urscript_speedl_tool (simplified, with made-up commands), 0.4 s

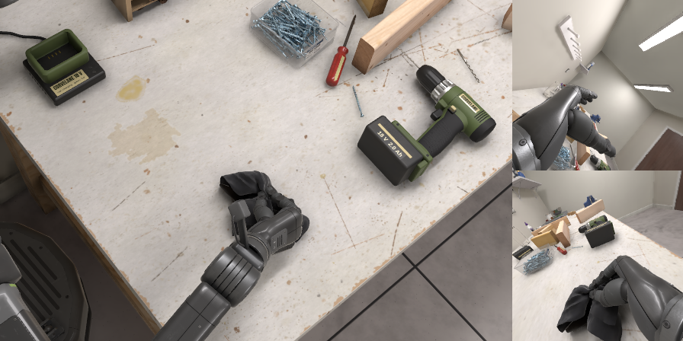R 120 1114 523, -16 56 81, 99 3 17, 0, tips 14 36 126, 22 47 124, 8 50 127, -10 43 56, -22 42 51. L -123 800 809, 96 -11 -25, -20 33 -92, 96, tips 15 12 123, 21 -106 124, 4 -106 125, -13 -107 122, -28 -104 102. Camera 1156, 8 89 46, 100 -9 0

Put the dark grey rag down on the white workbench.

right: speedl(in_tool([-0.025, 0.007, 0.012, -0.05, 0.00, 0.04]), a=5)
right: rq_move(255)
right: set_thumb([0.000, 0.000, 0.000])
right: set_index([0.000, 0.000, 0.000])
right: set_middle([0.000, 0.000, 0.000])
right: set_ring([0.000, 0.000, 0.000])
right: set_little([0.000, 0.000, 0.000])
left: speedl(in_tool([0.000, 0.000, 0.000, 0.00, 0.00, 0.00]), a=5)
left: rq_move(0)
left: set_thumb([0.000, 0.000, 0.000])
left: set_index([0.000, 0.000, 0.000])
left: set_middle([0.000, 0.000, 0.000])
left: set_ring([0.000, 0.000, 0.000])
left: set_little([0.000, 0.000, 0.000])
